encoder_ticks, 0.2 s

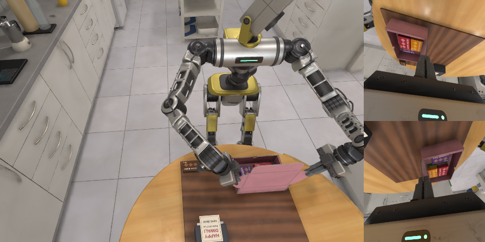R joints 71 24 -58 62 92 -87 -62, 563 -87 934, -4 53 -85, -100 -8 0, 2. L joints 55 32 -31 75 78 -98 -59, 542 191 934, 5 -53 -85, 100 8 0, 2. Torso joints 390. Base. Camera 901 -267 1702, -63 -3 -78, -1 100 -3
2856,2317,1385,2750,3091,1063,1339,2,2674,2412,1691,2900,2933,930,1379,2,390,0,0,2048

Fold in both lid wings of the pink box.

2846,2333,1388,2787,3082,1081,1386,4,2661,2419,1697,2929,2928,940,1418,4,390,0,0,2048
